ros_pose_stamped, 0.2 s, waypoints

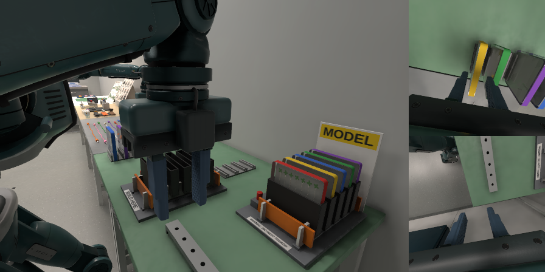R 251 -427 213, 0 0 -100, 100 1 0, 40. L 467 313 159, 0 0 -100, -100 0 0, 35. Base. Camera 154 -623 358, 53 80 -28, 84 -55 1
right_pose: {position: {x: 0.2513, y: -0.4273, z: 0.2134}, orientation: {x: 0.705, y: 0.709, z: 0.000, w: 0.003}}
right_gripper: {position: 0.0402}
left_pose: {position: {x: 0.4668, y: 0.3131, z: 0.1589}, orientation: {x: 0.708, y: -0.706, z: 0.002, w: 0.001}}
left_gripper: {position: 0.0354}
base: {forward: 0.0000, left: 0.0000, turn_left: 0.000}

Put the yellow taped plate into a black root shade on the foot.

left_pose: {position: {x: 0.4678, y: 0.3121, z: 0.1369}, orientation: {x: 0.708, y: -0.706, z: 0.002, w: 0.001}}
base: {forward: 0.0001, left: 0.0000, turn_left: 0.000}
